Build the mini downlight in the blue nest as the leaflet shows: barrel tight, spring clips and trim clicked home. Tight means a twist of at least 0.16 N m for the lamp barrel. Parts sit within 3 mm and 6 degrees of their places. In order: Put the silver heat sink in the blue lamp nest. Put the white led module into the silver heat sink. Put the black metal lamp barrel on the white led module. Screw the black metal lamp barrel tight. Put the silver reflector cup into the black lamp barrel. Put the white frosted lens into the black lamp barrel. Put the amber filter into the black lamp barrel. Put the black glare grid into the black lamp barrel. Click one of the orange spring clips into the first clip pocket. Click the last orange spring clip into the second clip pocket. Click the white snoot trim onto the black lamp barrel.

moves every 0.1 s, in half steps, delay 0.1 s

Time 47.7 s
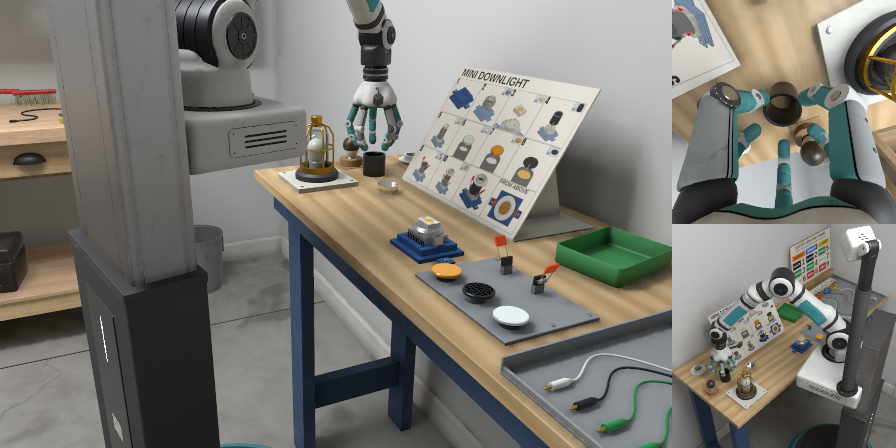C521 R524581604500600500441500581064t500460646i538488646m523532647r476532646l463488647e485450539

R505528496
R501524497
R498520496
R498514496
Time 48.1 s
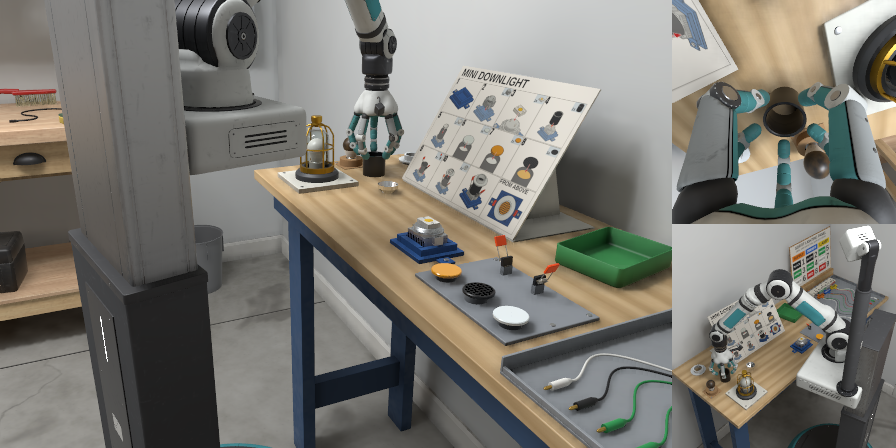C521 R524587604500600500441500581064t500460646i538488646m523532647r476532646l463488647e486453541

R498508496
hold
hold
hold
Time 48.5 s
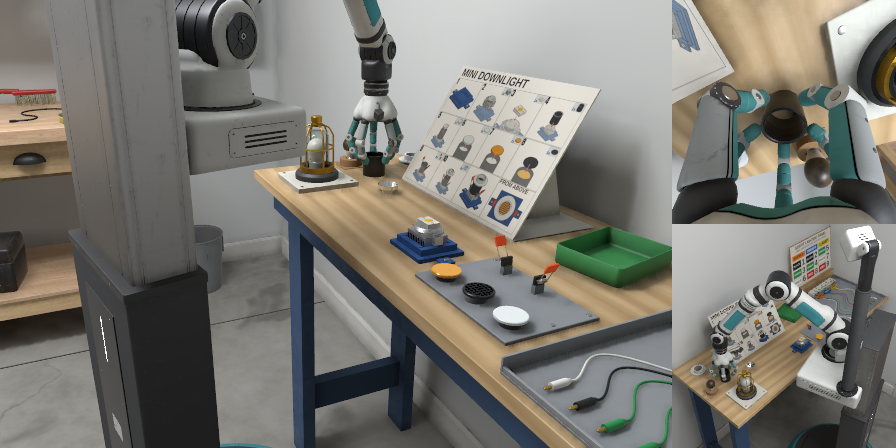C521 R524589603500600500441500581064t500460646i538488646m523532647r476532646l463488647e486454542

Rt500503500i497501500m498497500r502498500l504501500
Rt500504500i496501500m497496500r503496500l505501500
Rt500504500i496501500m497496500
Rt500504500i496501500m497496500r503496500l505502500
Rt500504500i496501500m497496500r503496500l505502500
R501498497t500504500i496501500m500499500r499500500l500501500
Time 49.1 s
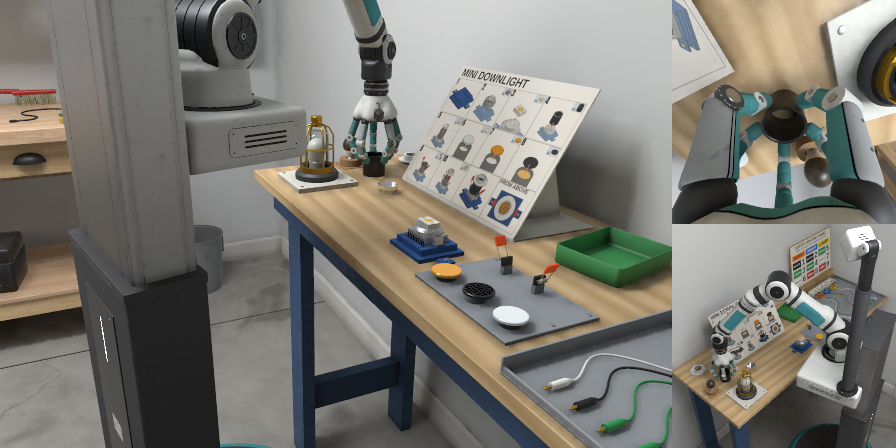C521 R524589603500600500441500581054t500465646i534489646m521528647r479529647l467489647e486454542

Rt500499500i499500500
Rt500502499i496501499m496495498r503495498l506503498
Rt500506498i492503497m492491496r507490496l512504496
Rt500509497i488504495m491488495r509488495l515505494
hold
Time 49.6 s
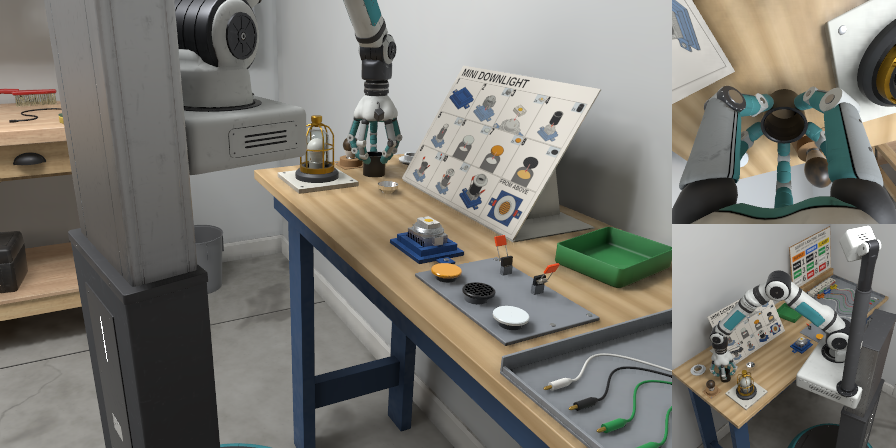C521 R525589603500600500441500581051t500467646i532489646m520527647r480527646l469489647e487454542

hold
R499486498r507490496l513505495
R499474494
R502468479500498500500
R505466463500494500500
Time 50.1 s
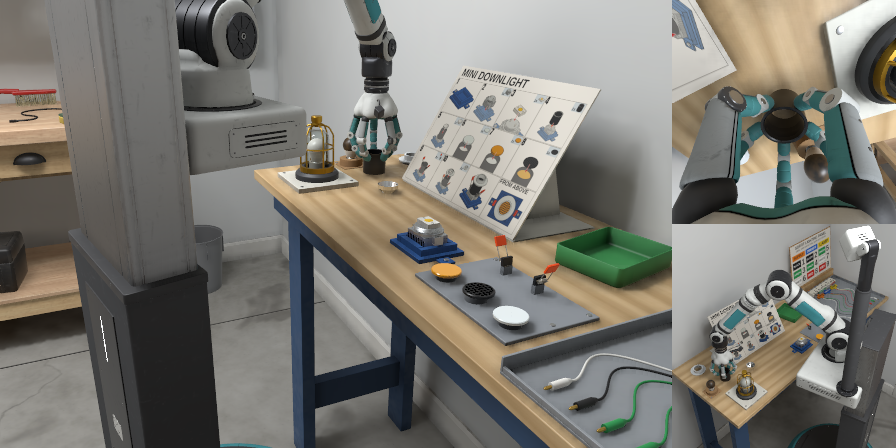C521 R524586603500600500441500581051t500467646i531489646m520527647r480527646l469490647e486451540

R508466437501488502500
R512468411501484502500
R516474391500482500500
R516476382499480498500
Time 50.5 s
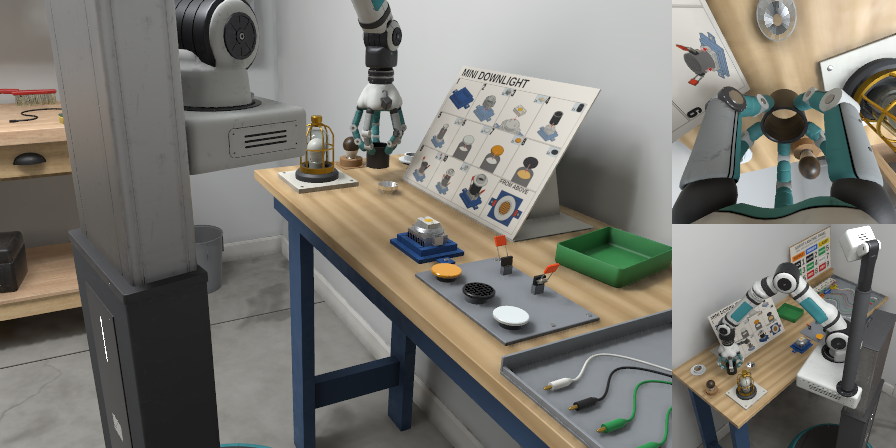C521 R527579588500600500433499575051t500467646i531489646m520527647r480527646l469490647e485442528

R515478379500478500500
R515480379500478500500
R516482378498478501500
R516482378497476499500
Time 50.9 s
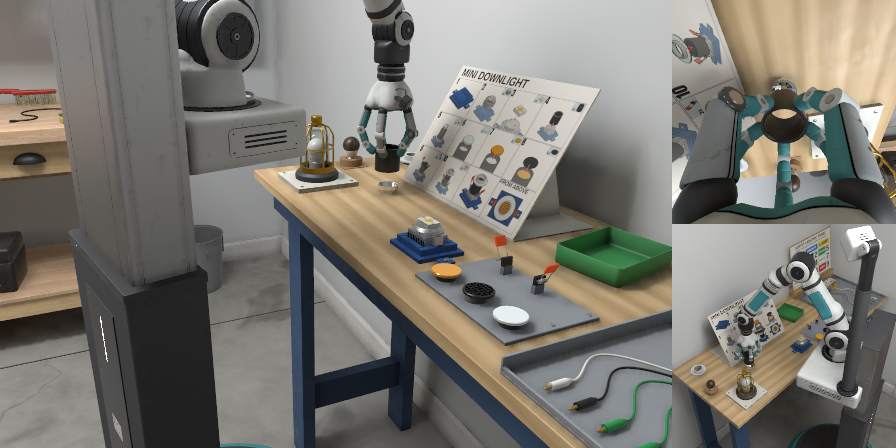C521 R530575562500600501422499563051t500467646i531489646m520527647r480527646l469490647e482434513

R514482377497476499500
R514484377498476501500
R514486377500476500500
R514488377499478498500
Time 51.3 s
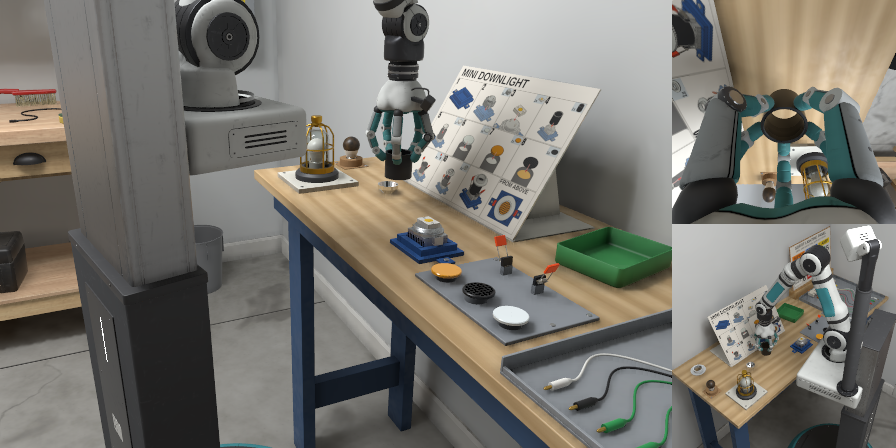C521 R533572536499600501412499548051t500467646i531489646m520527647r480527646l469490647e479429500

R514490377497480499500
R514492377498482501500
R515494379498484501500
R515498381497488499500
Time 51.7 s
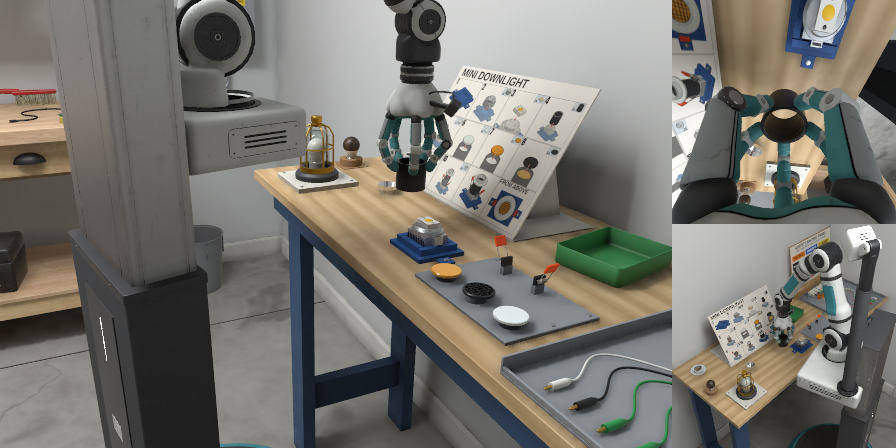C521 R536570510499600501406499534051t500467646i531489646m520527647r480527646l469490647e476427491

R512502393
R509504410
R508508437
R507512462
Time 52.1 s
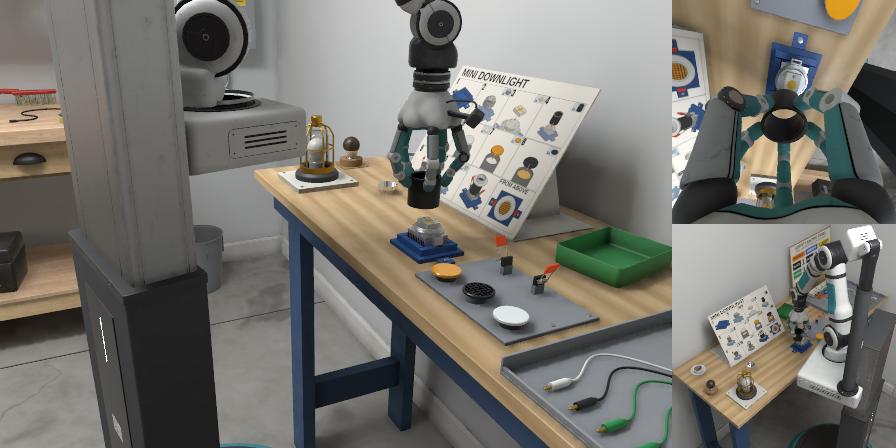C521 R538571488500600501405500531051t500467646i531489646m520527647r480527646l469490647e478427486

R505508482
hold
R499498498
hold
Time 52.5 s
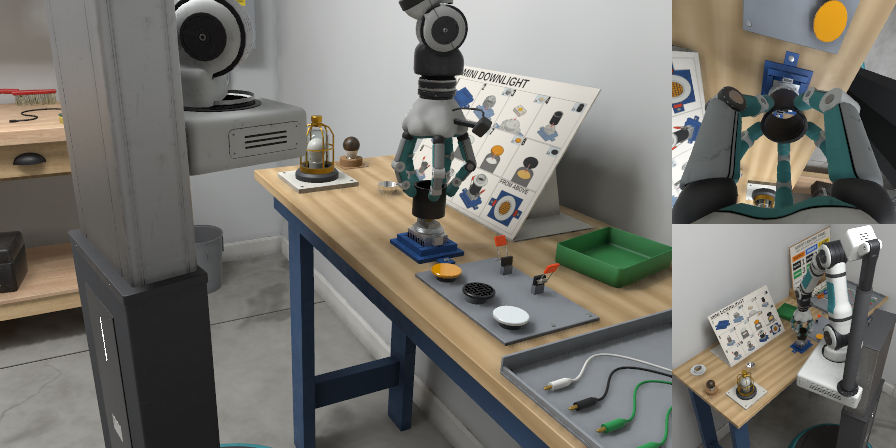C521 R539572485500600500405500531051t500467646i531489646m520527647r480527646l469490647e479428485

hold
hold
R500500500
R498500501
hold
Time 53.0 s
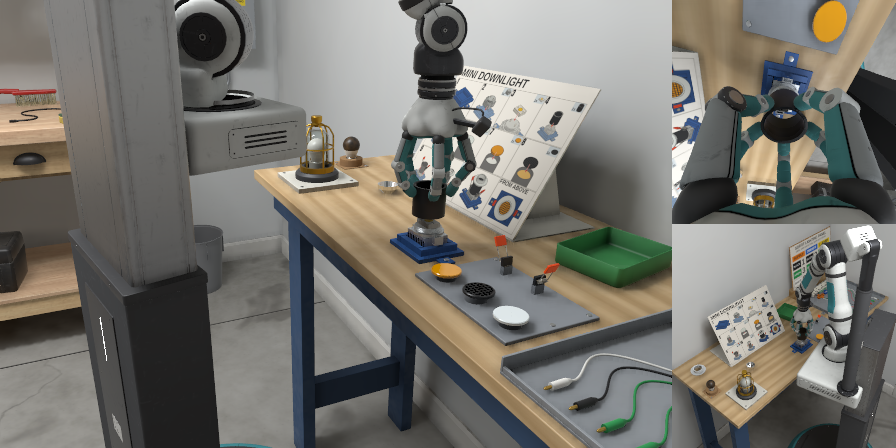C521 R539573485500600500405500531051t500467646i531489646m520527647r480527646l469490647e479428485

hold
hold
R500510500
R500518500499500498500
R500520500
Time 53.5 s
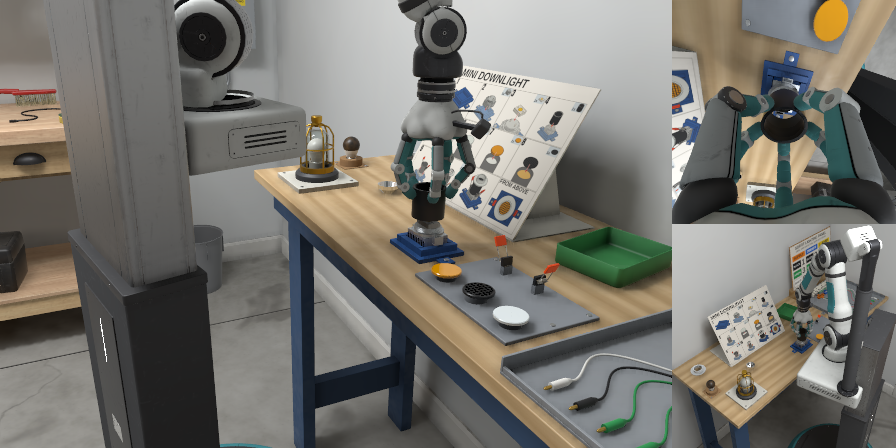C521 R539575485500600500405500531051t500467646i531489646m520527647r480527646l469490647e481428485

R500518500
R500516500
R500512500
R499506498
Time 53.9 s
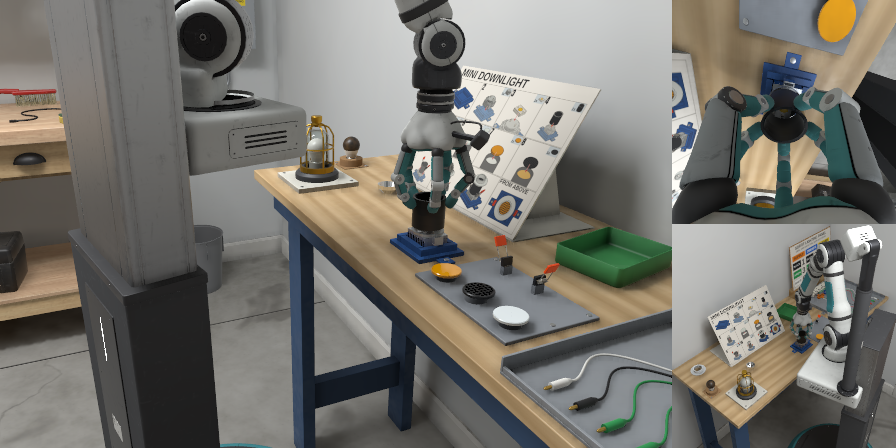C521 R540578485501600500405501531051t500467646i532489646m520527647r480527646l469490647e485430485

hold
hold
R497502499502526499500
R497502499500556500500
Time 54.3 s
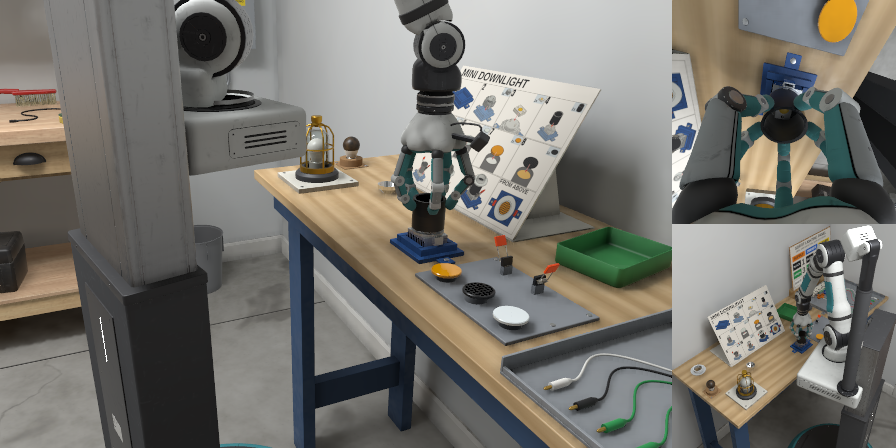C521 R540578485501600500407501537051t500467646i531489646m520526647r480527646l469490647e485430485

R500502500500582500500
R500502500500596500500
R500502500500604500500
R498502501500606500500
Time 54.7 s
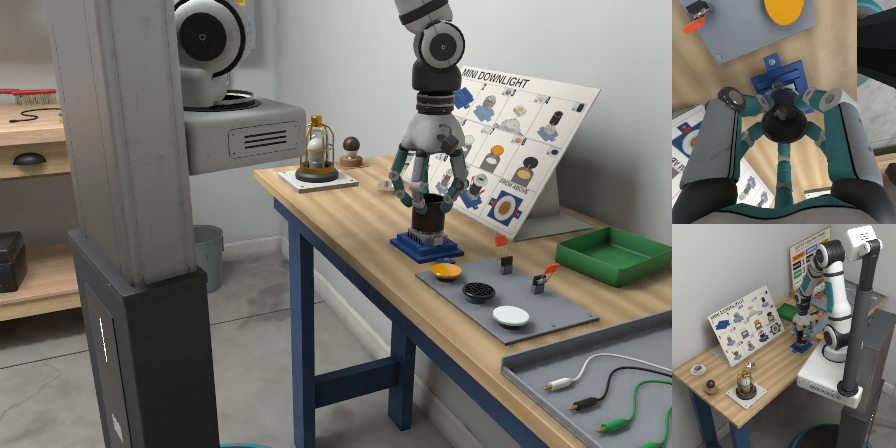C521 R540579485501600499451501587051t500467646i532489646m521526647r481527646l469490647e485430485

R498502501500604500500i490505496m490490495
R500502500500604500500
R500502500500606500500
R500502500500606500500
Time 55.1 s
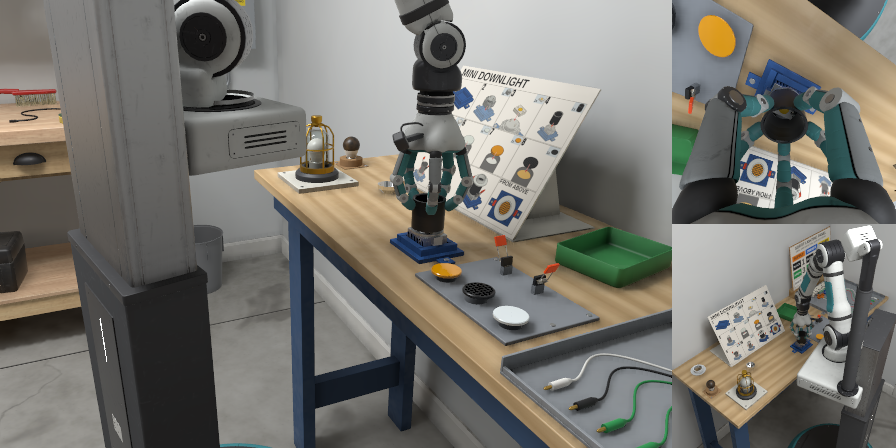C521 R539579485500600499526501597051t500467646i532489646m520526647r480527646l469490647e485430485

R500502500501606502500
R500502500501608502500
R500502500500610500500
R500502500500610500500
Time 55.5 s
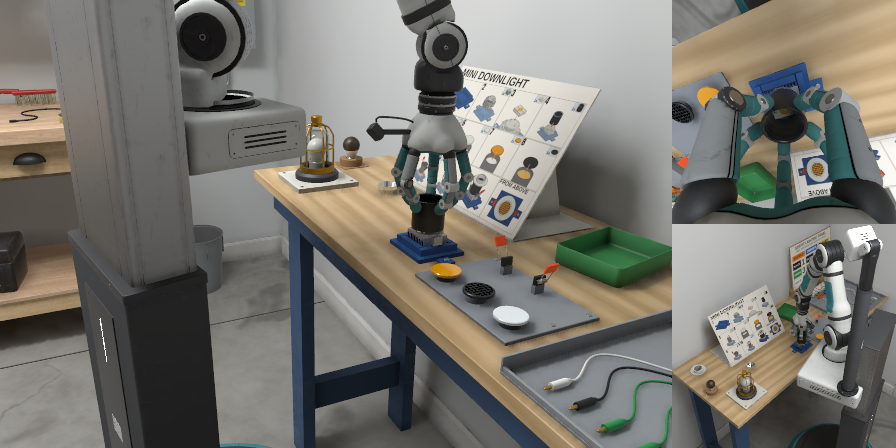C521 R539579485499600500587501549051t500467646i532489646m520526647r480527646l469490647e485430485

R500502500500610500500
R500502500500610500500
R500502500500610500500
R500502500500612500500
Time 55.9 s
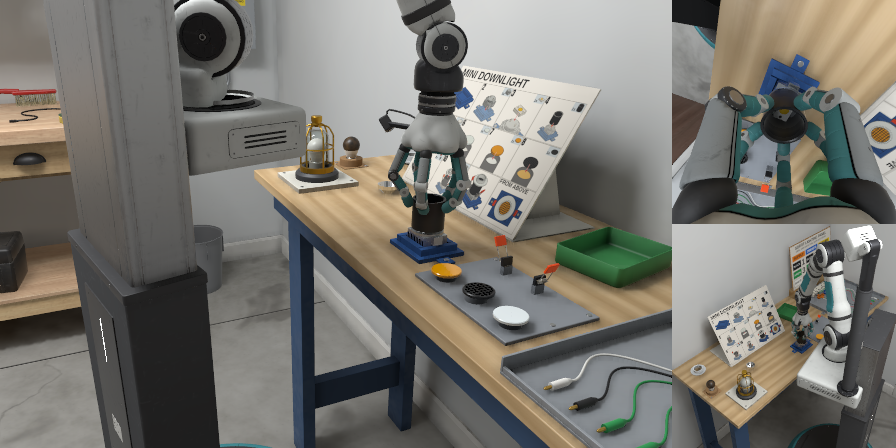C521 R539579485499600500596501471051t500467646i532489646m520526646r480527646l469489647e485430485

R500502500500612500500
R500502500502610499500
R500502500502608499500
R500502500500608500500
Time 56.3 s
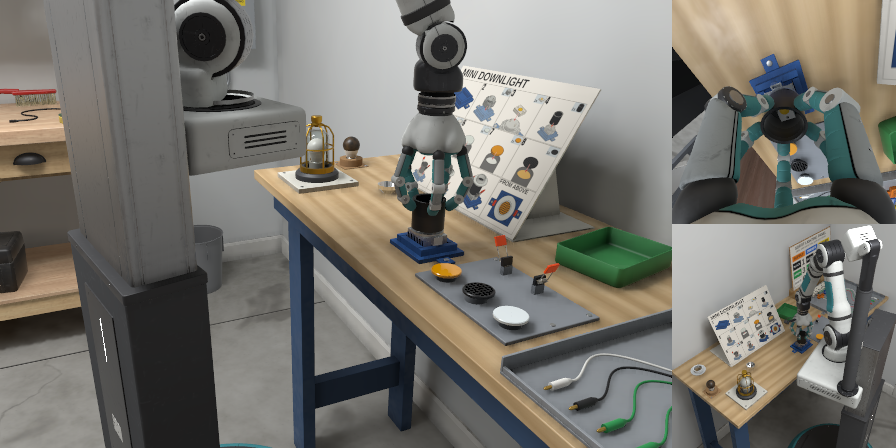C521 R539579485500600501544501410051t500467646i531489646m520527646r480527646l469490647e485430485

R500502500500606500500
R500502500500606500500
R500502500500606500500
R500502500500604500500
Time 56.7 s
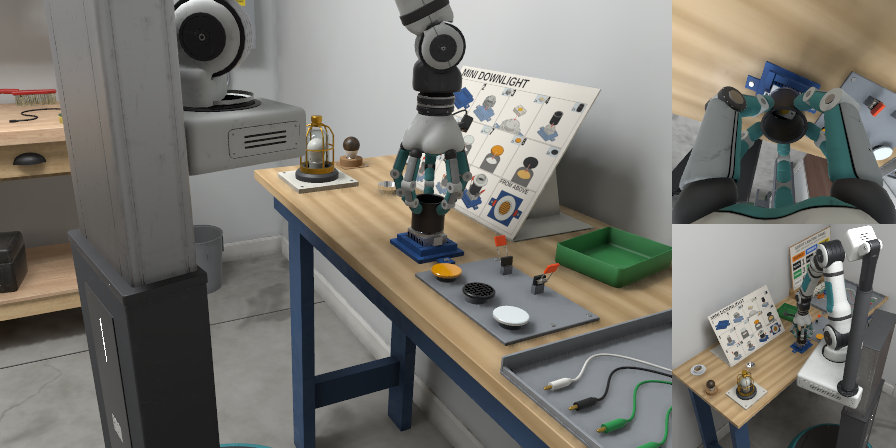C521 R539579485500600501468501405051t500467646i531490646m520527647r480527646l469490647e485430485

R500502500502604499500
R500502500502604499500
R500502500500600500500
R500502500500584500500
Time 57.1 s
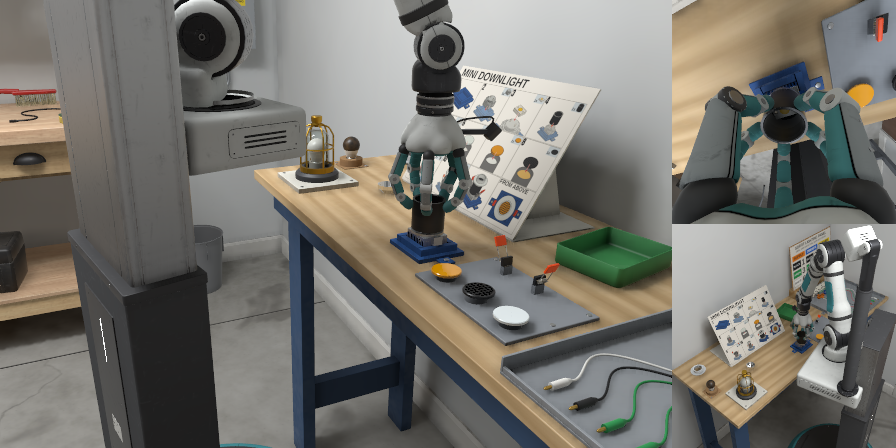C521 R539579485501600501412501453051t500467646i532490646m520527647r480527646l469490647e485430485

R500502500500562500500
R500502500500534500500
hold
hold
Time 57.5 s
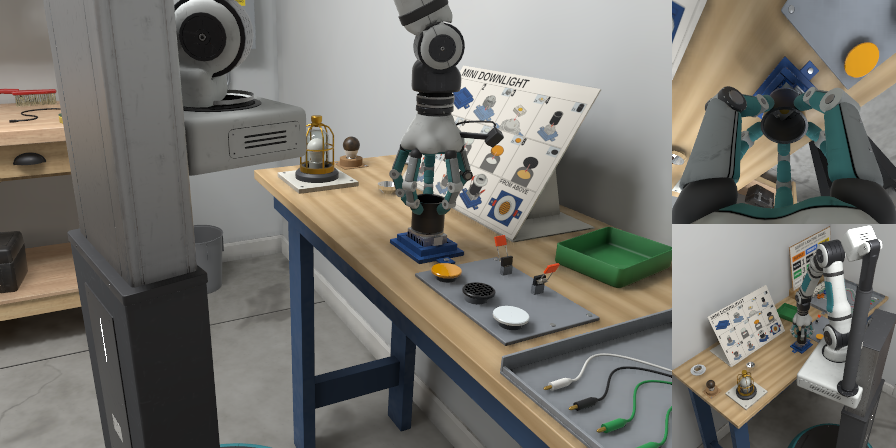C521 R539579485501600500402501480051t500467646i532490646m520527647r480527646l469490647e485430485

R500500500500498500500i491504497m492490495r506490496l511505495
R500502500500496500500t500503499i496502499m496496498r503496498l505502498
R500502500500496500500t500499500i500499500m500500501r501500500l500500501
R499502498500496500500m501500500r500501500l499500500
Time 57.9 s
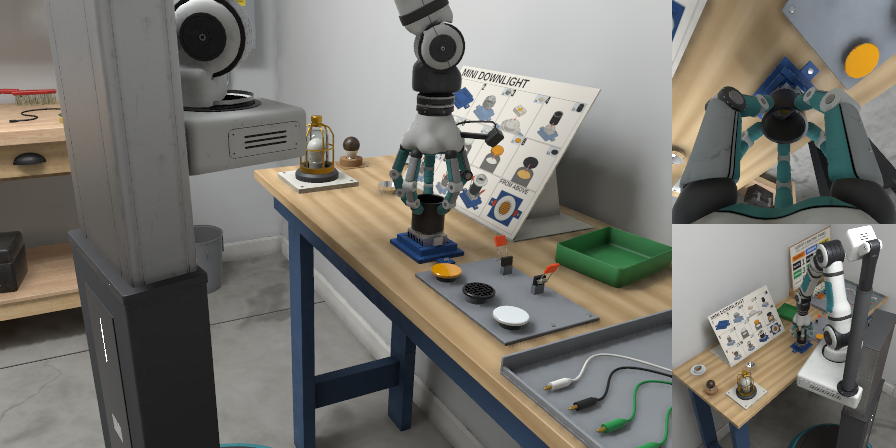C521 R539579485501600500402501478052t500467646i532490646m520528647r480528646l468489647e485430485

R499502498500496500500t500499500i501499500
R500500500502490499500t500499500m500500499r500501500l499500500
R500500500502468499500t500498500i502500500m501501500r499501500l498500500
R499500498499444498500t500497500i503499500m502503500r498502500l497499500
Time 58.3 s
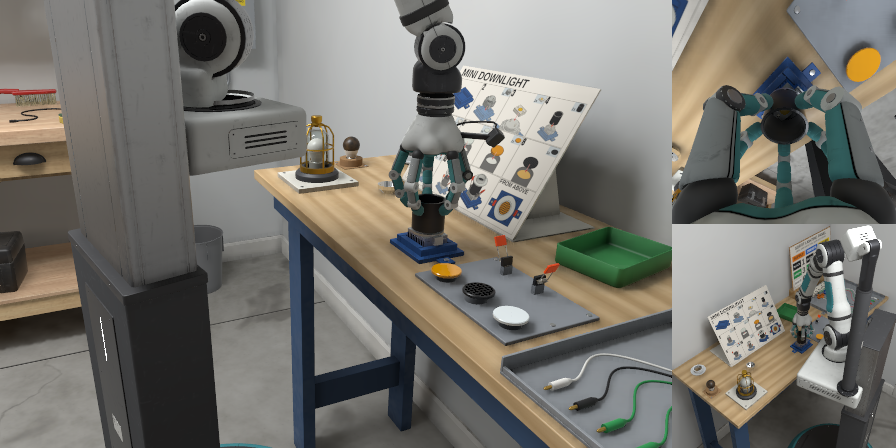C521 R540579485501600501406501467055t500465646i534489646m521529647r479529647l467489647e485430485

R499498498499420498500
R497498499500404500500i501500500m501502500r499501500l498499500
R499498498500398500500
R499500498500396500500t500499500i501500500
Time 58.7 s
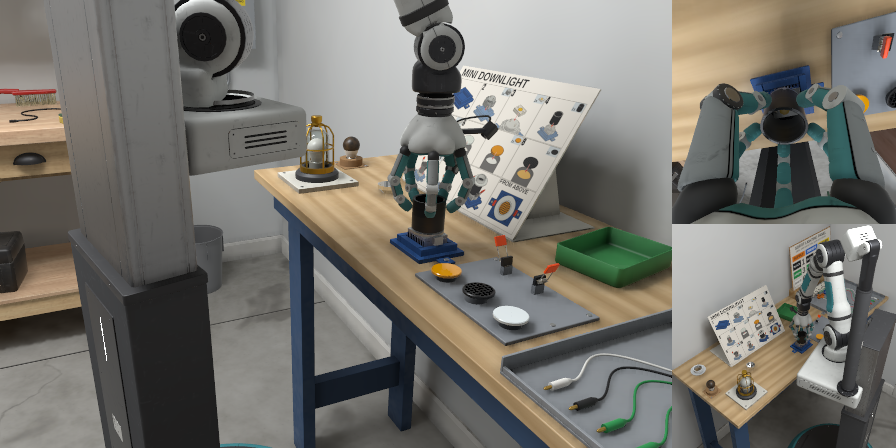C521 R539579485501600501447501415060t500462646i536488646m523531647r478531647l464488647e485430485

R500500500500396500500
R500500500500396500500
R497498499500396500500
R497498499500394500500
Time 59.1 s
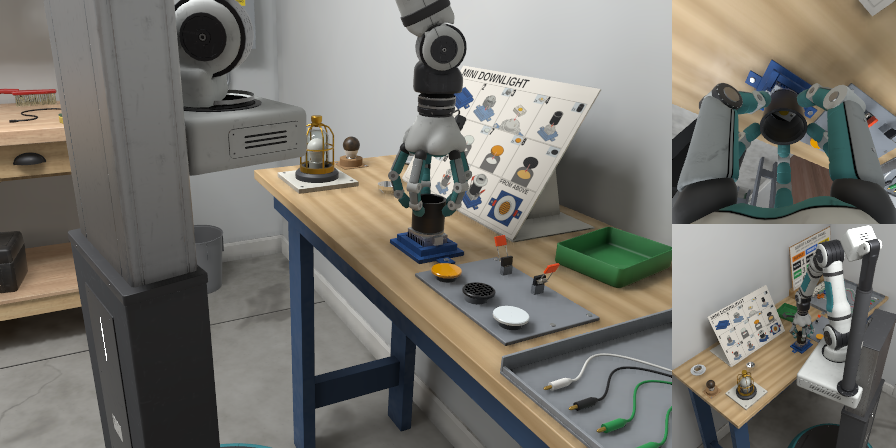C521 R540579485500600501522501402061t500462646i537488646m523531647r478531647l464488647e486430485

R499498498502394499500
R499500498501396502500
R499500498500396500500
R500500500500392500500
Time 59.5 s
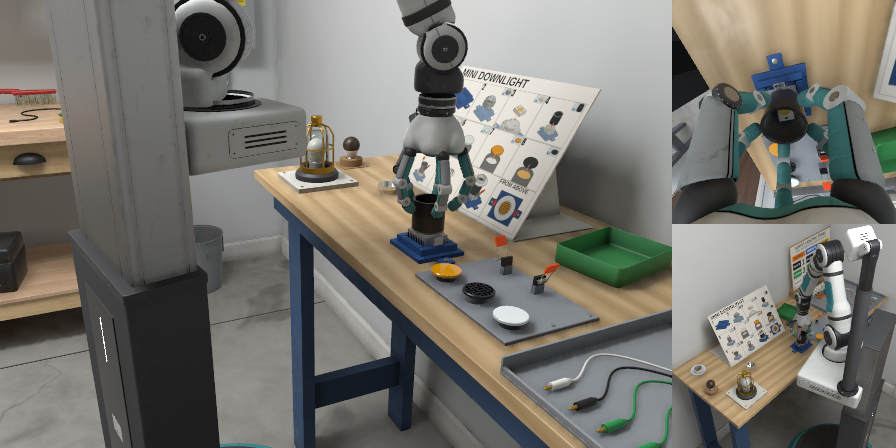C521 R540579485499600501585501447061t500462646i537488646m523531647r478531647l464488647e486430485

R498498501500390500500
R498498501500390500500
R499498498500390500500
R499500498500390500500
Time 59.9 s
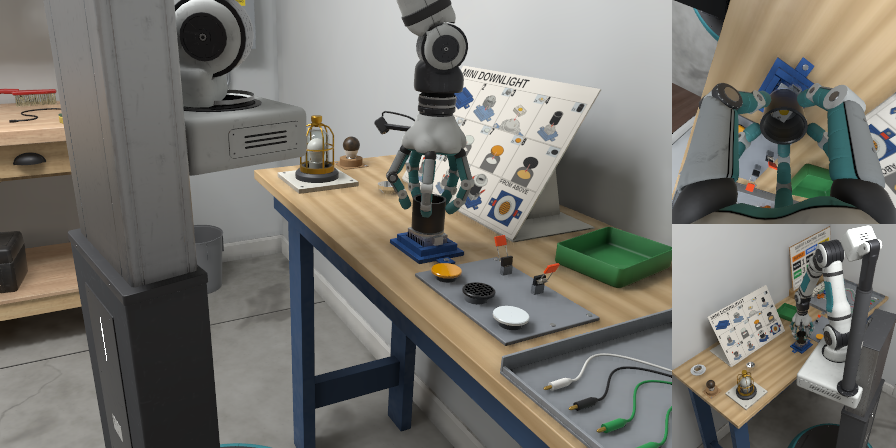C521 R539579485499600500597501526061t500462646i537488646m523531647r478531647l464488647e486430485

R500500500500392500500
R498500501500394500500
R497498499500396500500
R499498498502396499500
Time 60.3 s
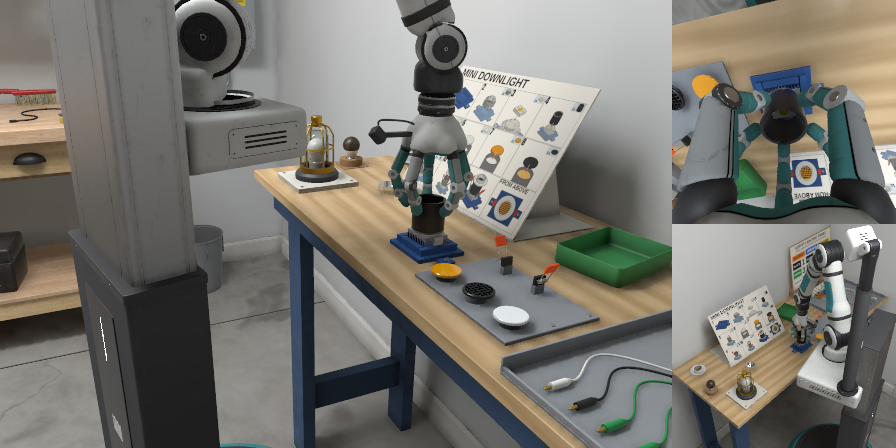C521 R539579485499600499549501587061t500462646i537488646m523531647r478531647l464488647e486430485

R499498498502396499500
R499500498500396500500
R497500499500396500500
R498498501500396500500
